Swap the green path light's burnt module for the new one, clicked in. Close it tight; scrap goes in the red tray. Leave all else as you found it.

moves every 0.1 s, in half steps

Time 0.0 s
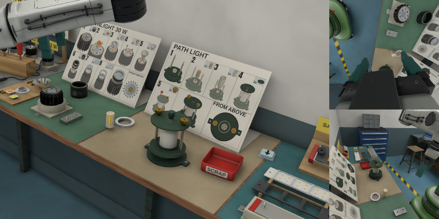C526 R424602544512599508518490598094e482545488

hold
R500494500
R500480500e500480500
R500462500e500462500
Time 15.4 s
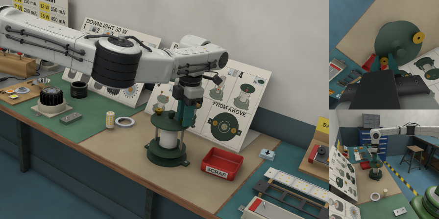C526 R530639513500600500447500585025e482570446

R500498500500390500500
R500498500500390500500
R500498500500390500500
R500498500500390500500
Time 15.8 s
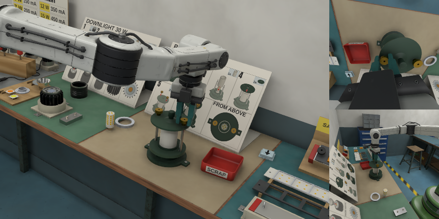C526 R530639513500600500402500520025e483569446

R500498500500390500500
R500500500500390500500
R500498500500390500500e498504498
R500498500500388500500
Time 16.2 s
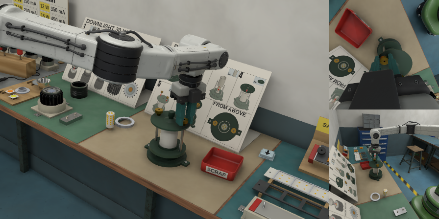C526 R530639513500600500418500443025e483568447

R500498500500388500500
R500500500500390500500
R500500500500390500500
R500498500500390500500
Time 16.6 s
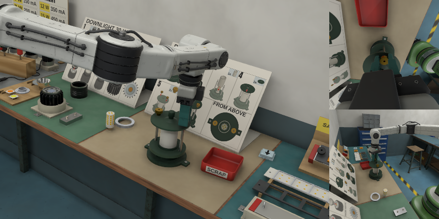C526 R530639513500600500485500401025e483568447

R500500500500390500500
R500500500500398500510
R500500500500434500500
hold
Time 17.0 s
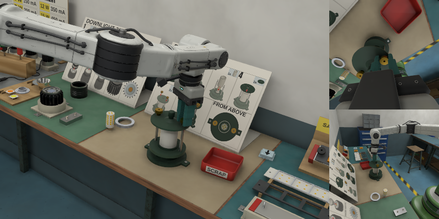C526 R530639513500600500551500414025e483567447

R500500500500496500500
hold
hold
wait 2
R498498500500544500500
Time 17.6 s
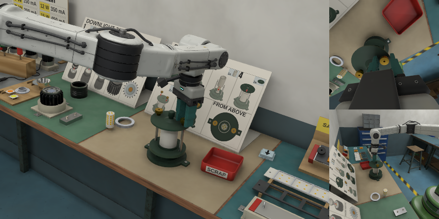C526 R530639513500600500552500415035e483567447

R498498500500590500500
R500498500500610500500
R500500500500610500500e498512500
R500500500500610500500
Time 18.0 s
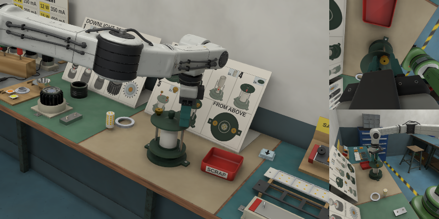C526 R530639513500600500483500401035e483568447

R500500500500610500500
R500498500500610500500
R500500500500610500500
R500500498500610500500
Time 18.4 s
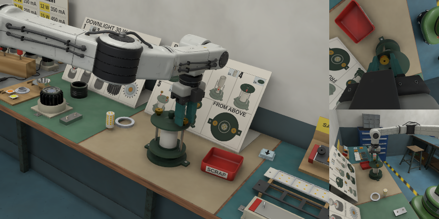C526 R530639513500600500417500444035e483569447

R498500500500610500500
R498498500500610500500
R500498500500610500500
R500500500500610498500
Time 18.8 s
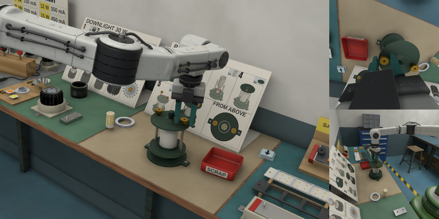C526 R530639513499600500402499522035e483569447

R500500500500610498500
R500498500500610500500
R500498500500610500500e498512500
R500500502500610500500
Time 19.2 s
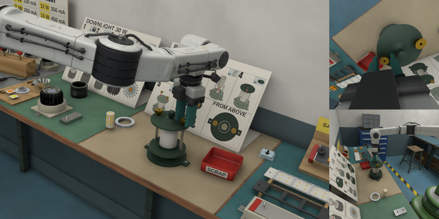C526 R530639513500600500448500586035e482570446

R500500500500610500500
R500498500500610500500
R498500500500612500500
R500500500500612500500
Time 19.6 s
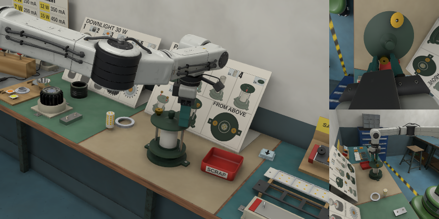C526 R530639513500600500527500596035e482572446

R500500498500610500500
R500498500500610500500
R500498500500610500500
R500500500500610500500
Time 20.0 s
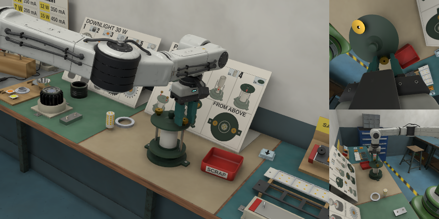C526 R530639513500600500588499547035e482573446

R500500500500610500500
R498500500500610500500e498516502
R498500500500602500500
R500500500500566502500
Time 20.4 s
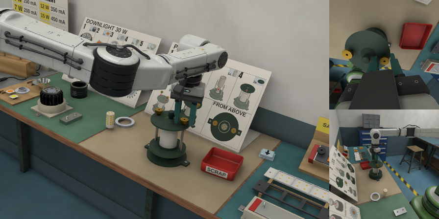C526 R530639513501600500596500470035e481575446

hold
R500498500500504500500
R500498500500500500465
hold
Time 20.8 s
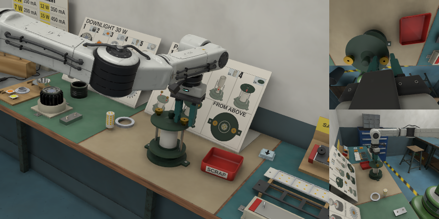C526 R530639513500600500592500460035e481575447

hold
hold
hold
hold
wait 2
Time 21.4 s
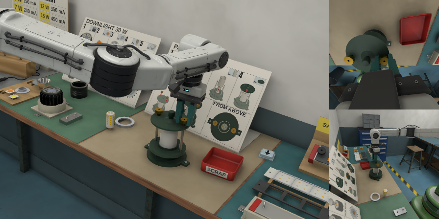C526 R530639513500600500592500460024e482575447

R500500500500454498500
R500500500500410498500
R500500500500392500500
R500500498500390500500
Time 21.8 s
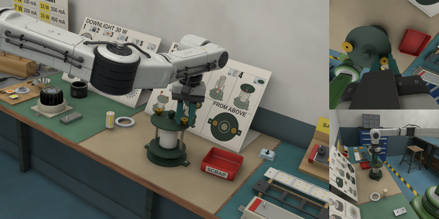C526 R530639513500600500599500511024e482574446

R500500500500390500500
R500500500500390500500
R500500500500390500500
R500500500500388500500
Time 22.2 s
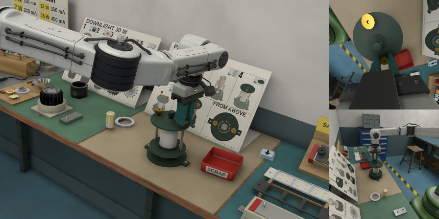C526 R530639513500600500561500579024e482572446

R500500500500388500500
R500500500500390500500
R500500500500390500500
R500500500500390500500
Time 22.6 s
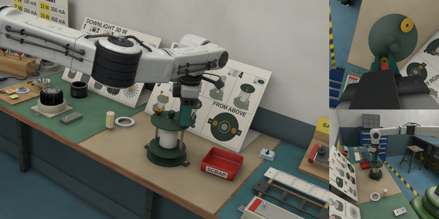C526 R530639513500600500484500599024e482570446

R500500500500390500500
R500500500500390500500e500500500
R500500500500390500500
R500500500500390500500
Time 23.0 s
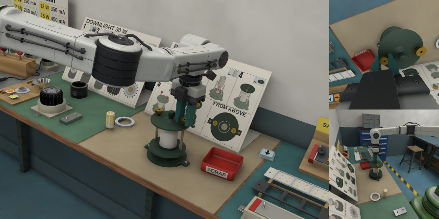C526 R530638513500600500418500557024e482570446

R500500500500390500500
R500500500500390500500
R500500500500388500500
R500500502500388500500
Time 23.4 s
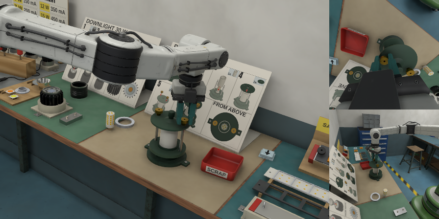C526 R530638513500600500402500479024e483568446

R500500500500390500500
R500500500500390500500
R500500500500390500500e498504498
R500500500500390502500
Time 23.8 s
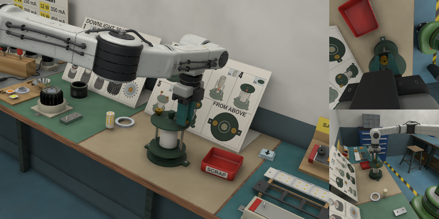C526 R530638513500600500447500415024e483568446

R498500500500390502500
R498500500500390500500
R498500500500390500500
R498500500500396500511
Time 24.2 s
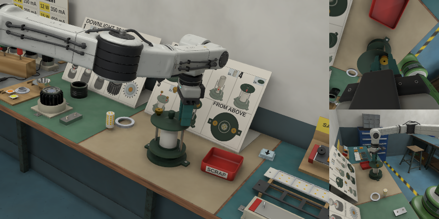C526 R530638513500600500525500403024e483567447

R498500500500434500500
R498500500500476500500
R498500500500496500500
hold
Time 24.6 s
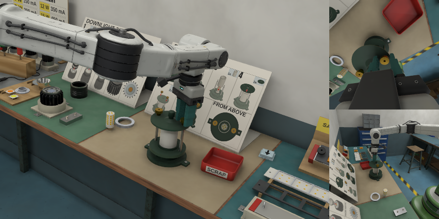C526 R530638513500600500552500415035e483567446

hold
hold
hold
R500500500500546500500
R500500500500590500500
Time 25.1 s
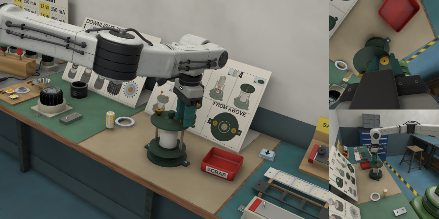C526 R530639513500600500532500405035e483567446

R500500500500608500500
R500498500500610500500
R500498500500610500500e500510502
R500498500500610500500
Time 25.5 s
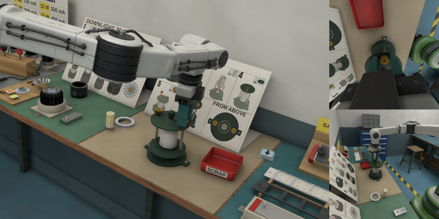C526 R530638513500600500455500411035e483568447

R500500500500610500500
R500500498500610500500
R500500500500610500500
R500500500500612500500
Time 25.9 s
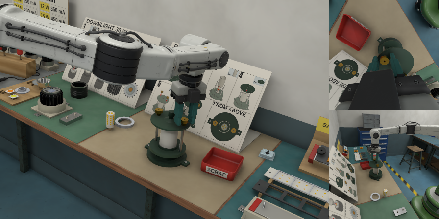C526 R530639513500600500404500472035e483568447

R500500500500610500500
R498498500500610500500
R498498500500610500500
R500500500500610500500
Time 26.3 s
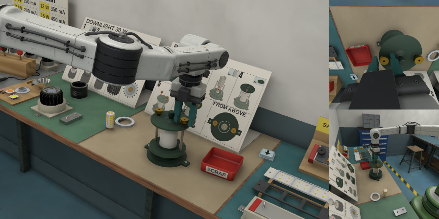C526 R530638513499600500413500550035e483569447

R500500500500610500500e497512496
R500498500500610498500
R500498500500610500500
R500498500500610500500
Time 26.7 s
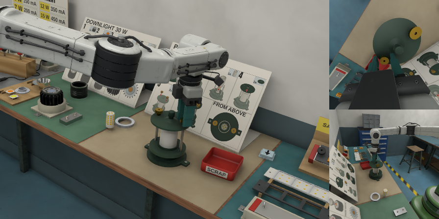C526 R530638513500600501477499597035e482571446

R500500500500610500500
R500500500500610500500
R500500500500610500500
R498500500500610500500
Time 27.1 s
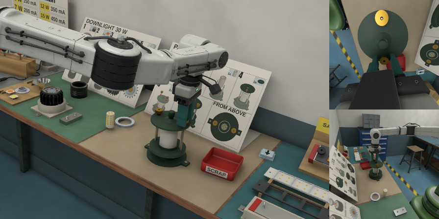C526 R530638513500600501554499584035e482571446

R498500500500610500500
R500500500500612502500e498510502
R500500500500610502500
R500498500500610500500
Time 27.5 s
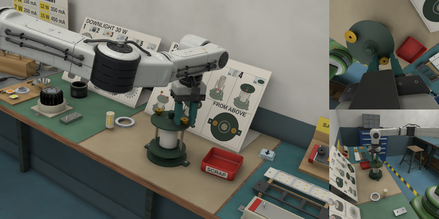C526 R530639513500600500598500519035e482573446

R500498500498610500500
R500500500500604500500
R500500500500566500500
hold
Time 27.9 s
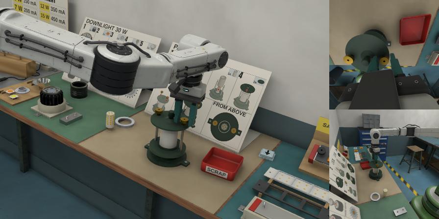C526 R530639513500600500592500460035e482574446

hold
R500500500500500500465
hold
hold
hold
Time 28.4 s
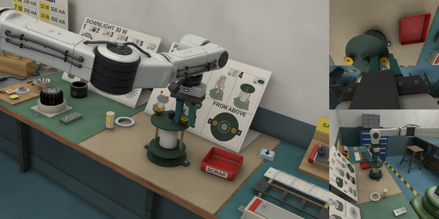C526 R530639513500600500592500460025e482574446

hold
hold
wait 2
R500498500500456500500
R500498500500412500500e500500500
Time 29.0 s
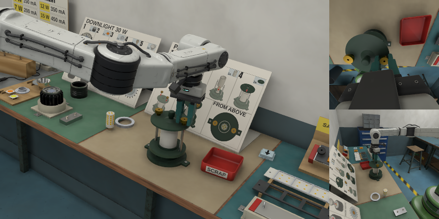C526 R530639513500600500596500471024e482574446

R500498500500394500500
R500498500500392500500
R500498500500392500500
R500496500500392500500
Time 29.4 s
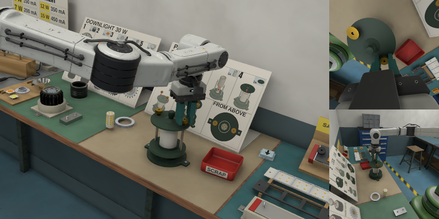C526 R530639513500600500588500547024e482573446

R500496500500392500500
R500496500500392500500
R500496500500392500500
R500496500500392500500
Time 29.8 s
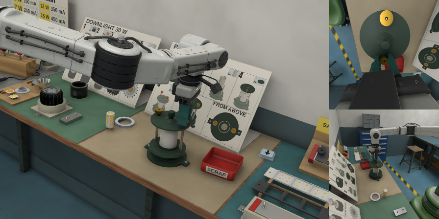C526 R530638513500600500528500596024e482571446

R500496500500392500500
R500496500500392500500
R500494500500392500500
R500494500500392500500
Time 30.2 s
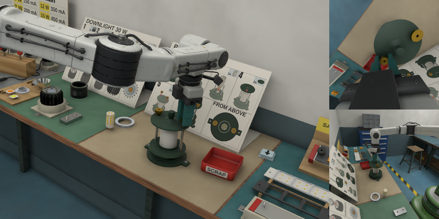C526 R530638513500600500451500587024e482569446

R500494500500392500500e500500500
R500494500500392500500
R500494500500392500500
R500494500500392500500
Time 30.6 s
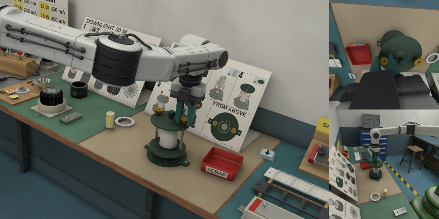C526 R530638513500600500404500527024e482569446

R500492500500392500500
R500492500500392500500
R500492500500392500500
R500496500500398500500
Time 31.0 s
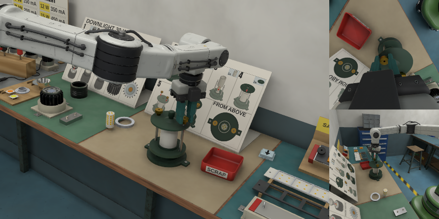C526 R530637513500600500413500450024e483567446

R498500500500436502500
R498500500500476500500
hold
hold
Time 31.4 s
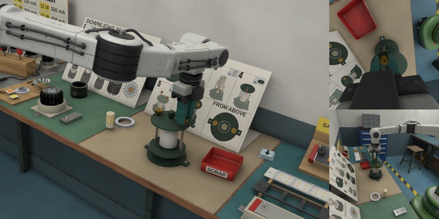C526 R530637513500600500431500427024e483567446

R500488500
R500478500
R500474498
R501482496500502502500
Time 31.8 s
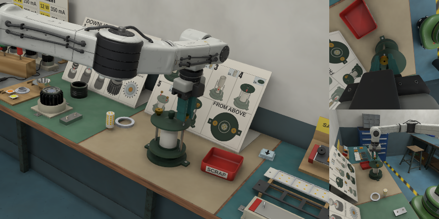C526 R530634513500600500431500428024e483565446

R511496481500516500500
R519510466500530500500
R519518462500536500500
R516522472500536500500
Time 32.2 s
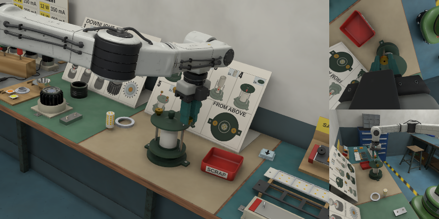C526 R533635507500600500419500441024e482566443

R511522479500536500500
R511522479498536500500
R511522479498534500500
R511524481500534500500
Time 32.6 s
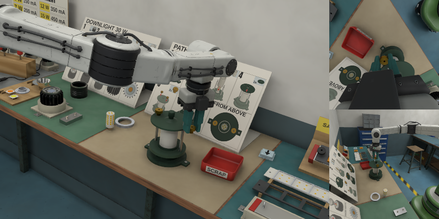C526 R536640503500600499407499464024e482568443

R511524481500534498500e495522493
R508524483500534498500
R508524483500536500500
R508524483500536500500
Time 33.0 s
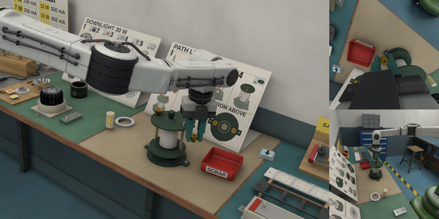C526 R538646499500600500401500489024e481573442

R508526483500534500500
R508526483500534500500
R508526485500534500500
R508526487500534498500
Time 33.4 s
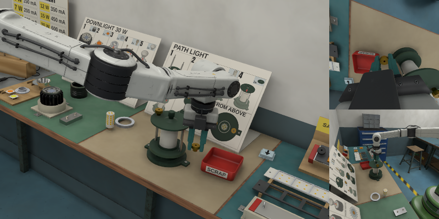C526 R539651496500600500401500515024e480576441

R508526487500534498500
R508528487500534500500
R508528489500536500500
R506528489500536500500
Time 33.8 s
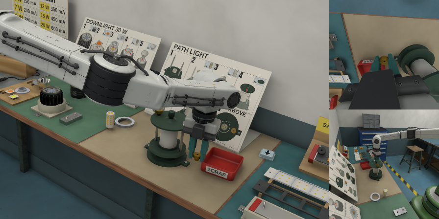C526 R541658493500600500408500540024e479579442

R506528489500534500500
R505530491500534500500
R505536491500534500500
R503540490500532498500
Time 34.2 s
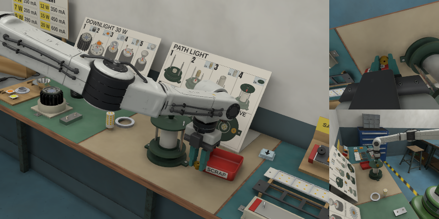C526 R542664491500600500421500562024e479583444

R501540494500522498500
R500536500
R500524500
R500514500
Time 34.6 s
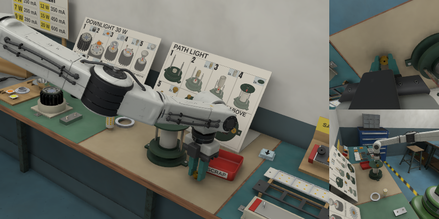C526 R543672490500600500428500569024e478587446

R500506500
hold
hold
R500500500500500500511
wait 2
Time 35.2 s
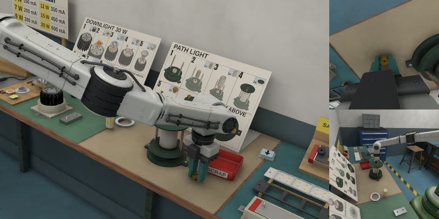C526 R543673490500600500428500569024e478587446

hold
hold
hold
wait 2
R500488500
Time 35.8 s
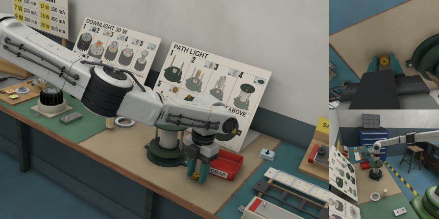C526 R543673490500600500428500569035e478587446

R500474500
R500452500
R498434502500502502500
R493418507500516502500
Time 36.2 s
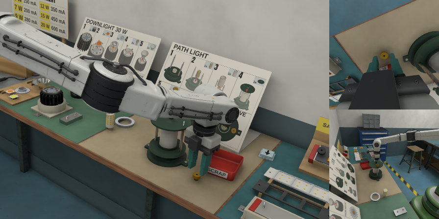C526 R543664490500600500428500569035e479582443

R488414513500530500500
R481414520500534500500
R476420527500534500500
R472426533500534502500
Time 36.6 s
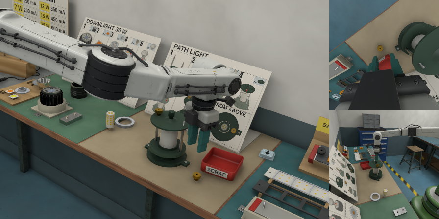C526 R539646495501600500446500584035e480573439

R465432540500534502500e503472496
R458440547500534500500e504482503
R455450553500532500500e503482504
R450460556500532500500
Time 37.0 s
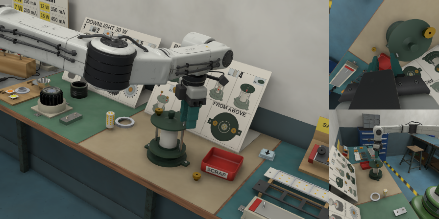C526 R531633504501600500468500595035e480568439

R446470559500534502500
R446478561500534502500
R445490563502532502500
R446502561500530500500
